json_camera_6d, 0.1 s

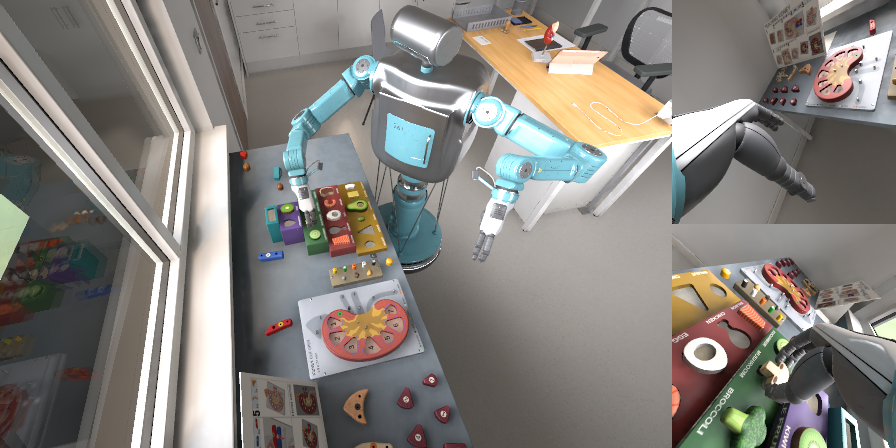R -95 -23 1204, 4 61 79, 22 77 -60, 35, tips 14 19 125, 24 69 125, 6 69 125. L 413 48 940, 3 61 79, 37 -74 56, 96, tips 15 12 123, 21 -106 124, 4 -106 125. Base. Camera 1032, -4 -61 -79
{"right": {"position": [-0.095, -0.023, 1.204], "rotation": [0.975, -0.195, 0.103, 0.217, 0.768, -0.602], "gripper": 0.035, "thumb": [0.014, 0.019, 0.125], "index": [0.024, 0.069, 0.125], "middle": [0.006, 0.069, 0.125]}, "left": {"position": [0.413, 0.048, 0.940], "rotation": [-0.930, -0.271, 0.249, 0.366, -0.744, 0.558], "gripper": 0.096, "thumb": [0.015, 0.012, 0.123], "index": [0.021, -0.106, 0.124], "middle": [0.004, -0.106, 0.125]}, "base": [0.000, 0.000, 0.000]}

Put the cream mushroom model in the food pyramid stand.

{"right": {"position": [-0.093, -0.021, 1.207], "rotation": [0.972, -0.205, 0.111, 0.230, 0.765, -0.601], "gripper": 0.020, "thumb": [0.014, 0.031, 0.123], "index": [0.023, 0.064, 0.124], "middle": [0.006, 0.063, 0.123]}, "left": {"position": [0.413, 0.048, 0.940], "rotation": [-0.930, -0.271, 0.249, 0.366, -0.744, 0.558], "gripper": 0.096, "thumb": [0.015, 0.012, 0.123], "index": [0.021, -0.106, 0.124], "middle": [0.004, -0.106, 0.125]}, "base": [0.000, 0.000, 0.000]}
